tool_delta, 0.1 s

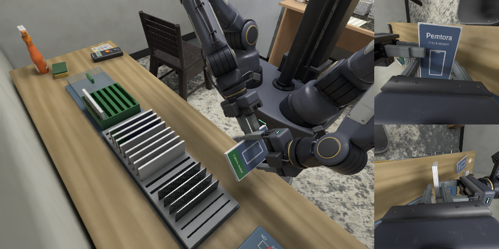R 199 483 416, 44 72 -54, 46 -70 -55, 24. L 199 503 370, -45 71 54, 45 70 -55, 85. Base. Camera 1449, 1 73 68, 100 -2 0

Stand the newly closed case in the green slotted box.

R500500500500500500482 L500500500500500500492 B500500500
